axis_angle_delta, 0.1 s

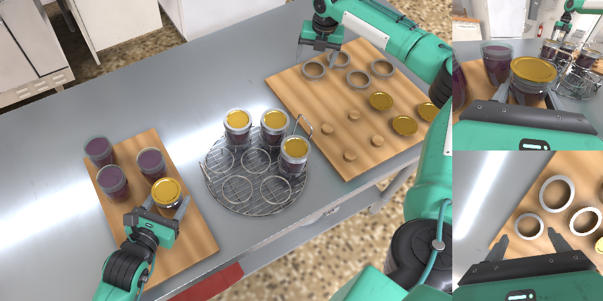R 535 -730 68, 1 2 -100, -88 -47 -1, 85. L 550 -150 55, 33 -91 -24, -94 -34 0, 65. Base. Camera 194 31 882, 35 -38 -86, -75 -66 -2

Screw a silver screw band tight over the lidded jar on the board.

right position: 0.0 -0.5 -0.4; rotation: -0.42 -0.17 0.89 1.1
left position: 0.0 0.0 0.0; rotation: -0.96 -0.29 0.05 0.3; gripper: 5.0
base: 0.0 0.0 0.0
